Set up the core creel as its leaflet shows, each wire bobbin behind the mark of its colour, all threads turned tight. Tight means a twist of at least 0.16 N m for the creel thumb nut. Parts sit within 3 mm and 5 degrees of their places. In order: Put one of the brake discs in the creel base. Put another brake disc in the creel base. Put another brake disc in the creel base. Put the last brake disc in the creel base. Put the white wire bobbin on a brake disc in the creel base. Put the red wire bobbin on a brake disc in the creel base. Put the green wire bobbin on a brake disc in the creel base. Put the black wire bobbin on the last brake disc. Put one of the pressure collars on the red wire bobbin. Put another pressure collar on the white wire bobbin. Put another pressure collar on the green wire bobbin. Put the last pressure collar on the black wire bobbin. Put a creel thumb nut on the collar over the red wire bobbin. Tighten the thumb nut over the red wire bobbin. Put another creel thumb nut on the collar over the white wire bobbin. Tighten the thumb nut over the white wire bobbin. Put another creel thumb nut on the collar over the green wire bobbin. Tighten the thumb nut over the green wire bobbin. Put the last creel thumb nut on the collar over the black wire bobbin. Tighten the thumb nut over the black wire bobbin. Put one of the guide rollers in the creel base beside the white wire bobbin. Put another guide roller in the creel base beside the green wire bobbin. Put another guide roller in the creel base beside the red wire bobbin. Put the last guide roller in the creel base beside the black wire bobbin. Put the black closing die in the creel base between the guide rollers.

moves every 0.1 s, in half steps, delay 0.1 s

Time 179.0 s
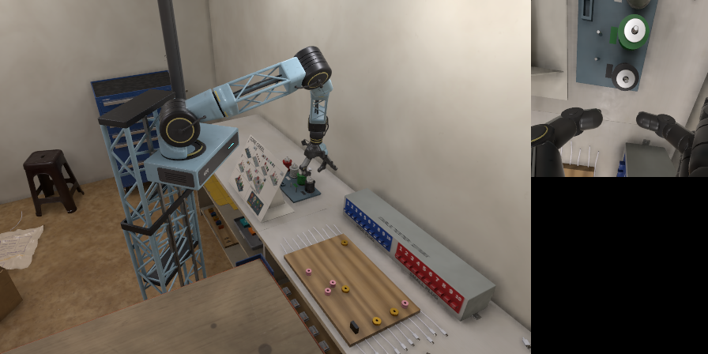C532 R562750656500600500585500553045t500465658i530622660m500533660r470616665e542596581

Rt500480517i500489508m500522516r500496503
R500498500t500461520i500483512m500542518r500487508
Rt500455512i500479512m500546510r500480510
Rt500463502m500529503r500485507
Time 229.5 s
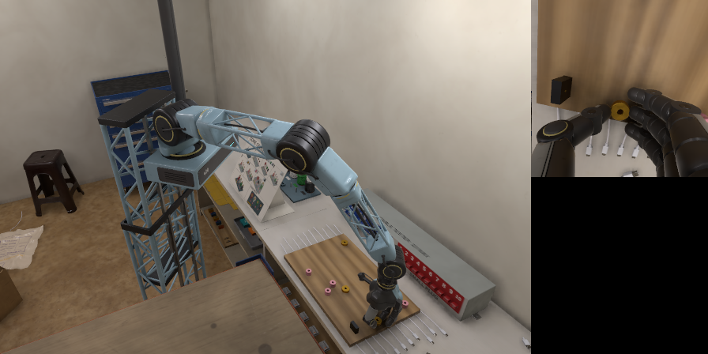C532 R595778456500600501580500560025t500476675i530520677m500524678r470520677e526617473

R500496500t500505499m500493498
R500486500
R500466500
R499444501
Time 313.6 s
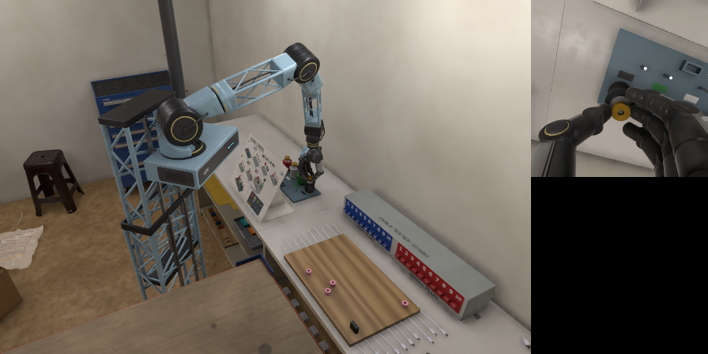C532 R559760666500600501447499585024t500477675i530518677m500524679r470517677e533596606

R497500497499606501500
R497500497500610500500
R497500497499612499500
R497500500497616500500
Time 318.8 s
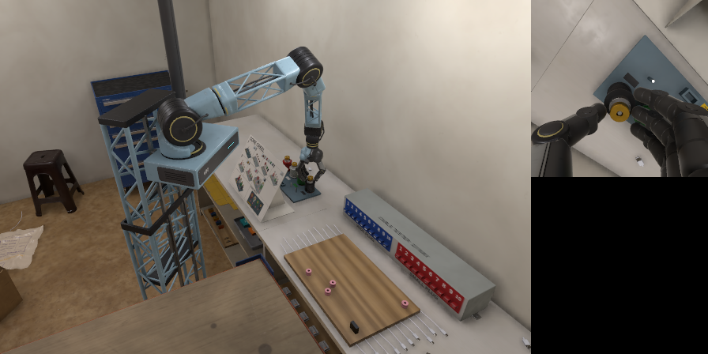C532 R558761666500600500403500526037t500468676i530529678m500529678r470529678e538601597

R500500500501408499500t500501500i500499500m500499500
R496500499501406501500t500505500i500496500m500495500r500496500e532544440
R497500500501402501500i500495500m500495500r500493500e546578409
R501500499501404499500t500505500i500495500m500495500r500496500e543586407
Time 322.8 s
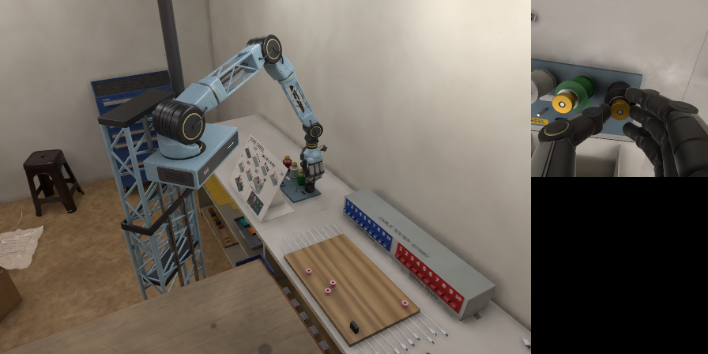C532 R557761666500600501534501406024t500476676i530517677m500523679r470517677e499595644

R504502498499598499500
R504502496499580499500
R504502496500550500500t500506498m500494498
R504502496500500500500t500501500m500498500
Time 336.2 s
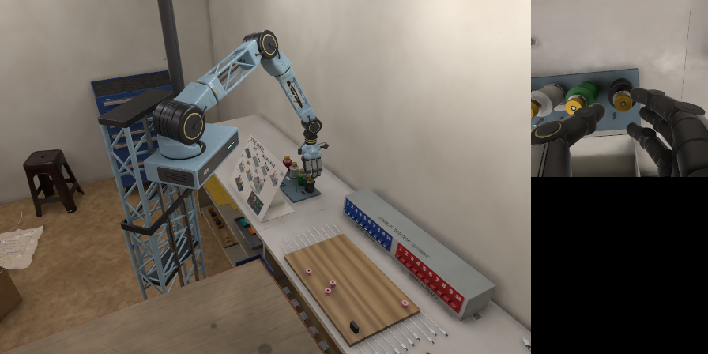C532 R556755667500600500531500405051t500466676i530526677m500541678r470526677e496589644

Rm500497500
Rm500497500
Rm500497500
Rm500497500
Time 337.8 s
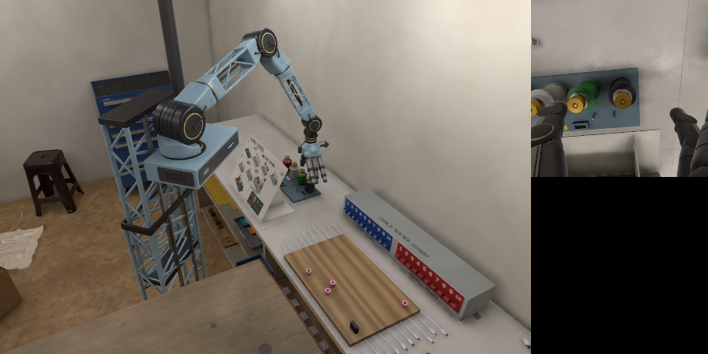C532 R556753667500600500531500405152t500411676i530624657m500586679r470624658e496588643

R500484473t500510500m500491500
R500486455t500509499m500490499
R502488438t500508499m500490499
R502490419t500506499m500490499
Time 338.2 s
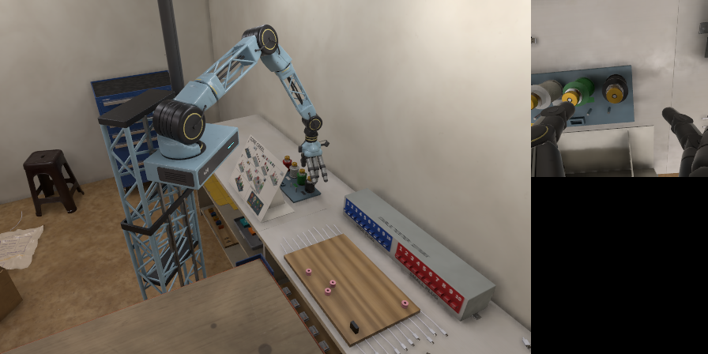C532 R556750660501600500531500405127t500423676i530624657m500573678r470624658e498582639

R502492408t500506500m500490500
R504494402t500507500m500489500
R504498399t500508500m500489500
R502500398t500509500m500489500
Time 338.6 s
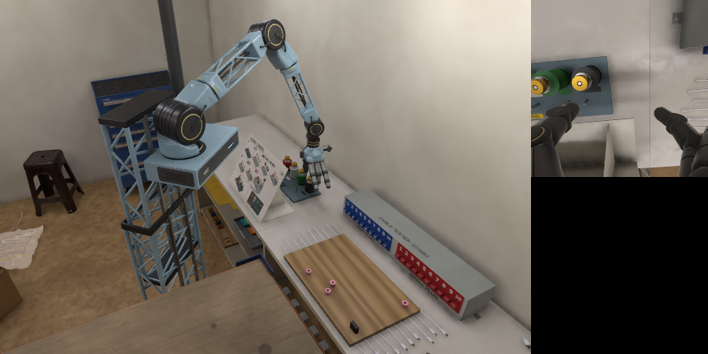C532 R557749641501600501531500405107t500430676i530624657m500560678r470624658e507576627

R502500398t500509500m500489500
R502498401t500509500m500489500
R504498399t500509500m500488500
R502500398t500509500m500488500
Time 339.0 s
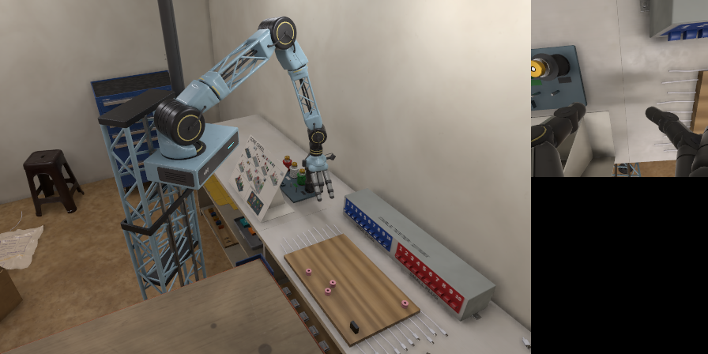C532 R558749620501600500531500405084t500439676i530624657m500547678r470624658e517572613

R504500399t500509500m500488500
R502500401t500509500m500489500
R501500399t500510500m500490500
R504500399t500511500m500495500
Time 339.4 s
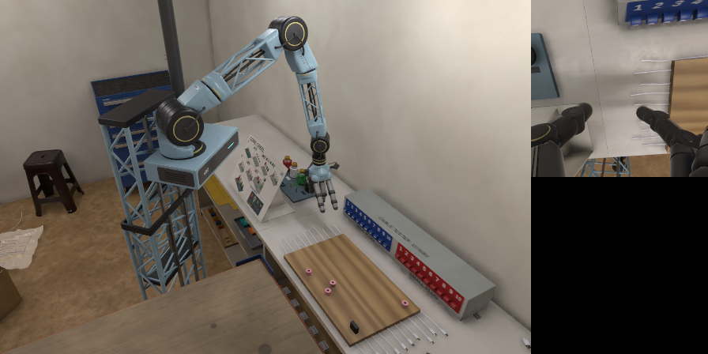C532 R559749599501600500531500405060t500449676i530624657m500533678r470624658e525569596

R504500399501500501500t500512500m500496500
R504500399t500512500
R501500399t500512500
R504498399t500503499m500495499
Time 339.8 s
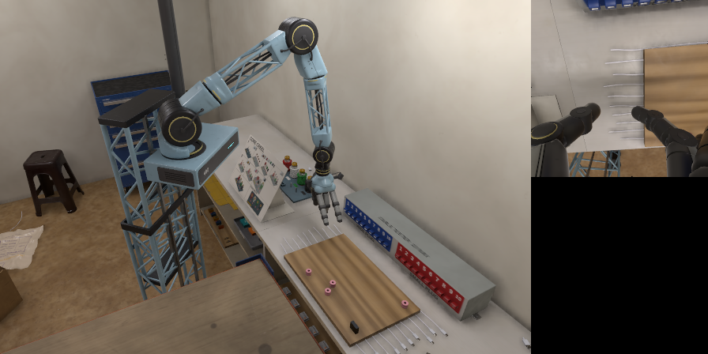C532 R560749577500600501531501405042t500462676i530624657m500528678r470624658e532568577

R504498399t500510497i500495504m500482494r500498502
R502500401t500503500i500501500m500501501r500501499
R503502401t500503500i500501500m500501501
R504500399t500501501i500502498m500510503
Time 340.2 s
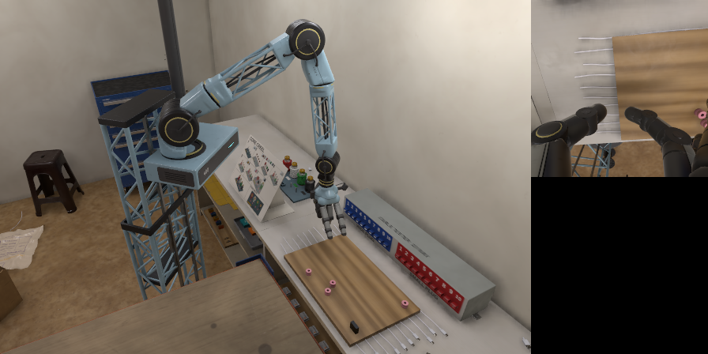C532 R560749556500600501531501405028t500470675i530623658m500521676r470623658e535567558

R504500399t500501501
R504500399i500501499
R504502399i500503497
R504504399i500503497
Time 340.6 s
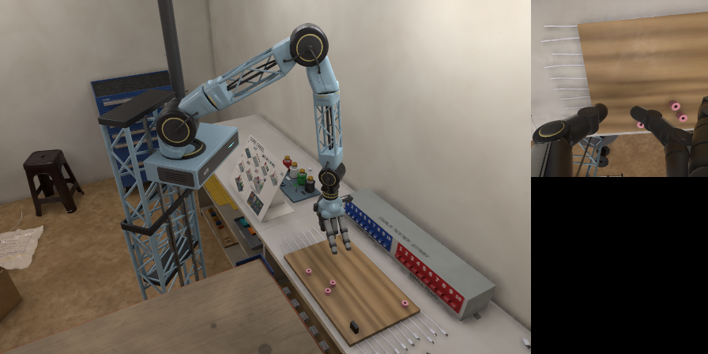C532 R561749535500600501531501405033t500470676i530621660m500527678r470624657e535568541

R502508401i500505496
R504516402i500503497
R503528403
R503542415i500504496
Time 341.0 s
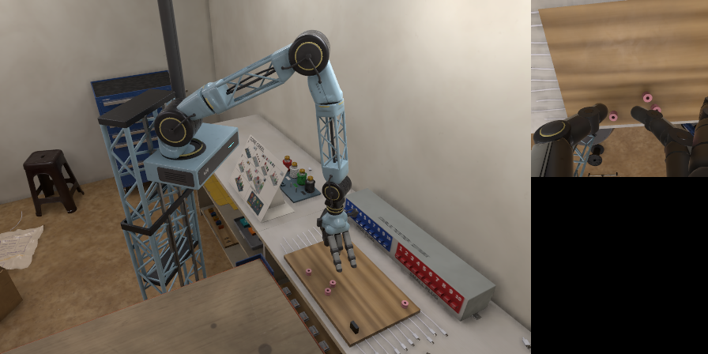C532 R562752514500600500531500405034t500470676i530621660m500527678r470625657e535572525

R501554429i500503497
R500560452i500503497
R501562472i500503497
R501554487i500503497
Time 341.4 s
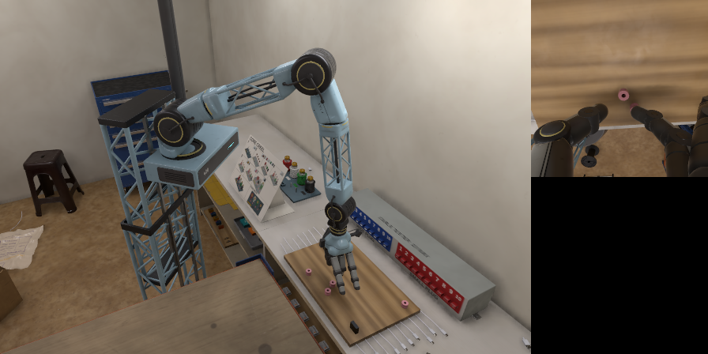C532 R563763501499600501531501405034t500471676i530619662m500527678r470625657e538584514

R500546494i500506494
R501532499
R499520501
R500508500
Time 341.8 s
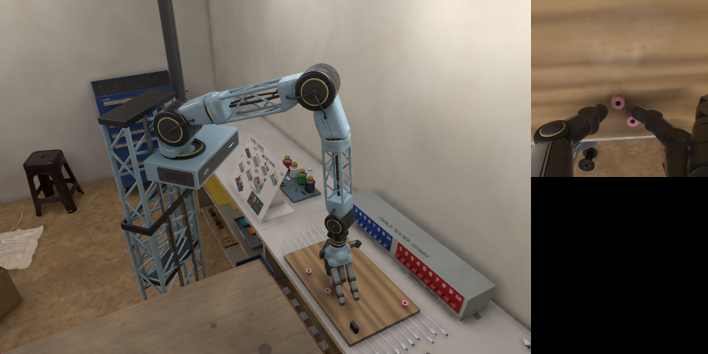C532 R563772499500600500531500405034t500471676i530619662m500527678r470625657e540591512

hold
R500500500i500506495
hold
hold
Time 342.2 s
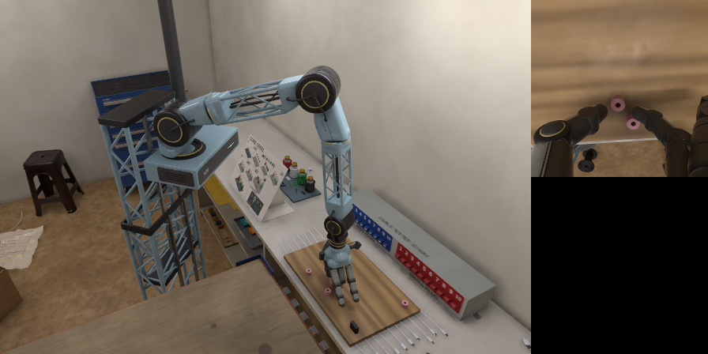C532 R563773499500600500531500405034t500471676i530621660m500527678r470625657e540591512

R500504500
R501510501
R500518503
R500524503
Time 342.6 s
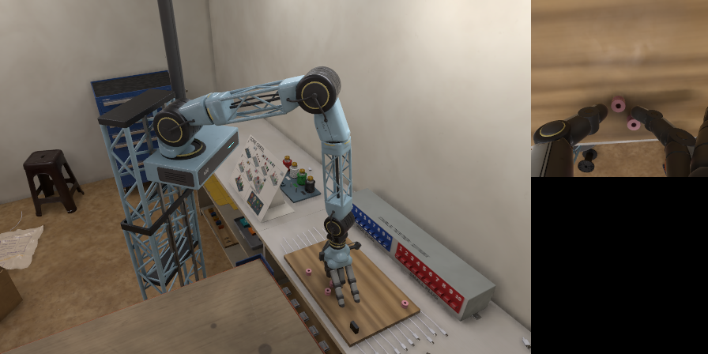C532 R563774500500600500531500405034t500471676i530625657m500527678r470625657e541593512

R499522501
R500514500
hold
R500502500
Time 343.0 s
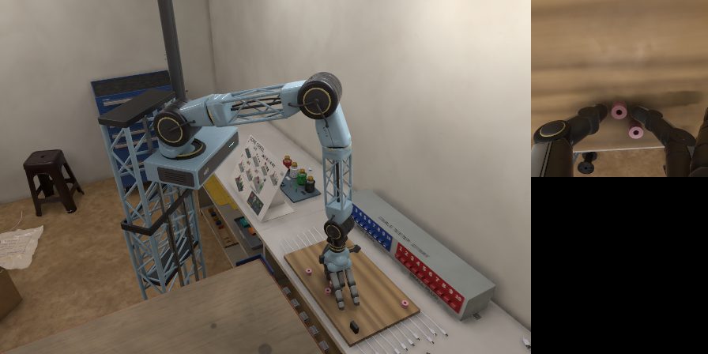C532 R563778500500600500531500405034t500471676i530625657m500527678r470625657e542596512

Rt500502500m500499500
Rt500505500m500495500
Rt500506500
Rt500506500m500495500
Rt500506500m500495500
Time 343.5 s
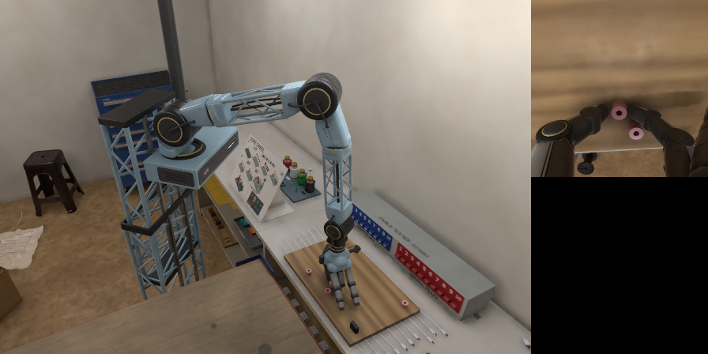C532 R563778500500600500531500405026t500474676i530625657m500523678r470625657e542596511

Rt500506500m500495500
Rt500501500m500499500
Rt500503498i500499501m500495498r500498501
Rt500504498i500495504m500494498r500495505
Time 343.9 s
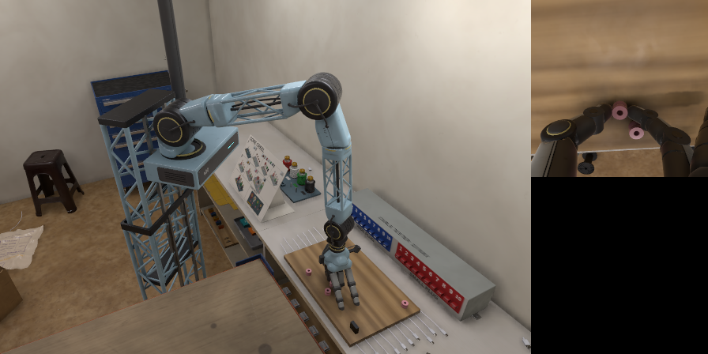C532 R563778500500600500531500405021t500477677i530625657m500522678r470624657e541596511

Rt500505498i500493506m500493498r500493506
Ri500493506r500492506
Ri500492506r500492506
Ri500495504r500493505
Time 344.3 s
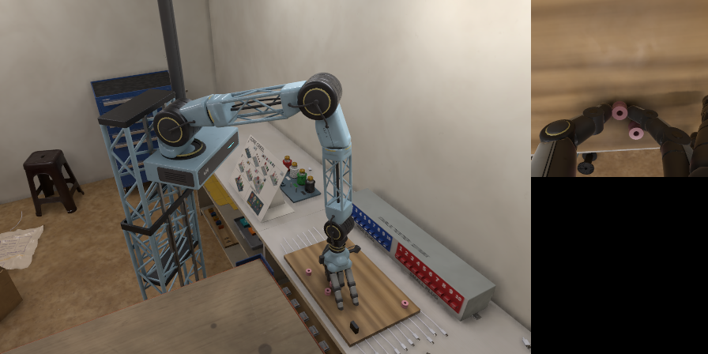C532 R563778500500600500531500405020t500478676i530618663m500521678r470616664e542596511

Rr500492505
R500492500i500497502
R500482500i500499500r500495503
R499460501t500504499m500495498r500499501
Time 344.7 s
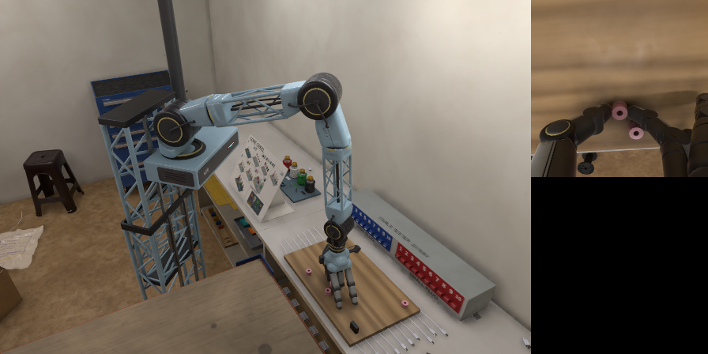C532 R563777500500600500531500405020t500478676i530612667m500521678r470607670e541594512

R499438507i500499500r500501499
R504414522i500497502r500502498
R503404545r500503498
R505412576
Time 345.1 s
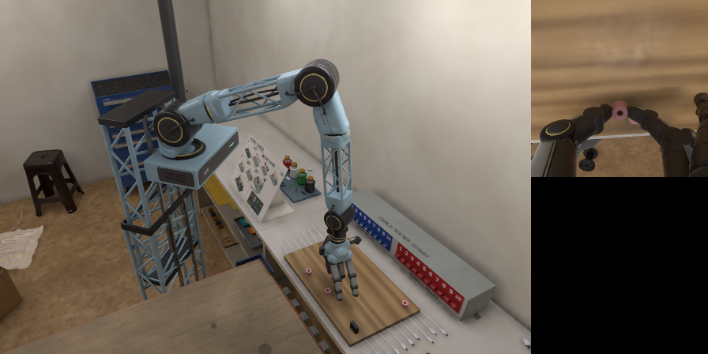C532 R563763503501600500531500405020t500478676i530610668m500521678r470608669e537579518

R506430602t500503499i500501500
R507456621
R507476631t500504499i500499500m500494498r500499501
R505492636i500501499m500493498r500498501
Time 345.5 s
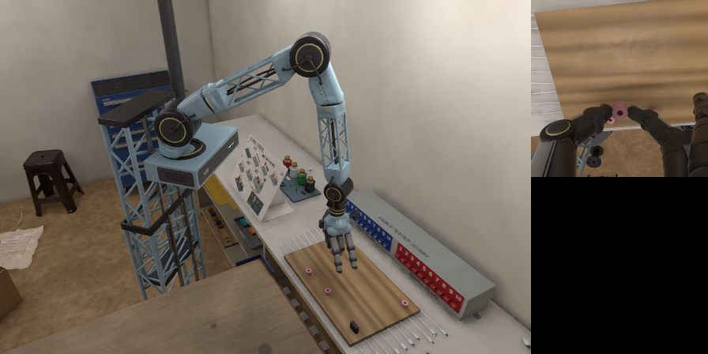C532 R564750525501600500531500405020t500478676i530611668m500521678r470610668e536569539

R505496636i500500499r500497502
R500498636i500497502r500497502
R494500636i500495503
R490500635500498500500
